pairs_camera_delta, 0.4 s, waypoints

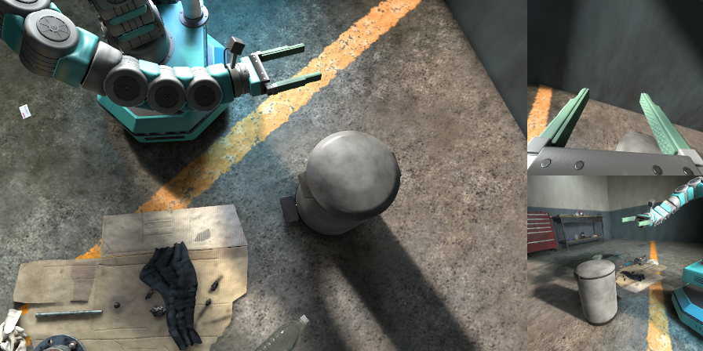R 93 -243 791, 94 -28 17, 33 81 -49, 80. Camera 1296, 1 -28 -96

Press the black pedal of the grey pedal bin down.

position x=-5 y=+11 z=+18 rotation rx=-0.4 ry=-2.4 rz=+1.2 grip=-40
